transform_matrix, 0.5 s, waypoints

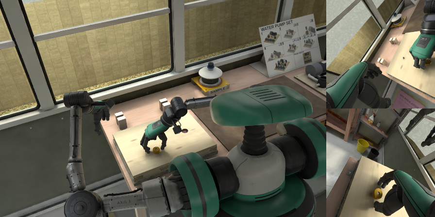R 421 206 72, 0 0 -100, 26 97 0, 43, tips 11 18 124, 24 77 126, 6 76 125, -10 40 66, -21 39 59. L 471 391 228, 0 0 -100, -87 49 0, 70, tips 15 -4 124, 21 -89 126, 4 -90 125, -13 -90 122, -28 -92 108. Base. Camera -435 434 950, 76 -24 -60, -34 -94 -6
right matrix: -0.966 0.259 0.002 0.421 0.259 0.966 0.001 0.206 -0.002 0.002 -1.000 0.072; gripper: 0.043; thumb: 0.011 0.018 0.124; index: 0.024 0.077 0.126; middle: 0.006 0.076 0.125; ring: -0.010 0.040 0.066; little: -0.021 0.039 0.059
left matrix: -0.487 -0.874 0.004 0.471 -0.874 0.487 -0.002 0.391 0.000 -0.004 -1.000 0.228; gripper: 0.070; thumb: 0.015 -0.004 0.124; index: 0.021 -0.089 0.126; middle: 0.004 -0.090 0.125; ring: -0.013 -0.090 0.122; little: -0.028 -0.092 0.108
base: 0.000 0.000 0.000

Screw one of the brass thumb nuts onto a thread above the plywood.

right matrix: -0.980 0.201 0.003 0.421 0.201 0.980 0.001 0.202 -0.003 0.002 -1.000 0.072; gripper: 0.014; thumb: 0.017 0.040 0.120; index: 0.023 0.060 0.123; middle: 0.006 0.061 0.122; ring: -0.010 0.040 0.064; little: -0.021 0.040 0.058
left matrix: -0.487 -0.874 0.004 0.470 -0.874 0.487 -0.002 0.391 0.000 -0.004 -1.000 0.228; gripper: 0.071; middle: 0.004 -0.090 0.126
